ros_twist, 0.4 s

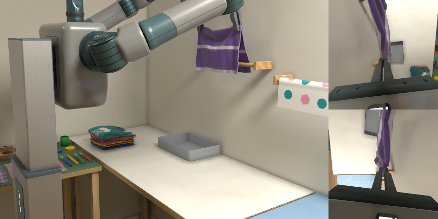R 723 -153 661, 32 0 -95, 95 0 32, 9. L 722 99 662, 32 0 -95, -95 1 -32, 5. Base. Camera -432 -1321 631, 54 82 -20, 83 -55 1

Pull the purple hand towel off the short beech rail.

right_twist: {linear: {x: -0.051, y: -0.001, z: 0.057}, angular: {x: -0.01, y: -0.08, z: 0.00}}
right_gripper: {position: 0.005}
left_twist: {linear: {x: -0.051, y: 0.000, z: 0.056}, angular: {x: 0.01, y: -0.08, z: 0.01}}
left_gripper: {position: 0.000}
cmd_vel: {linear: {x: 0.000, y: 0.000}, angular: {z: 0.000}}
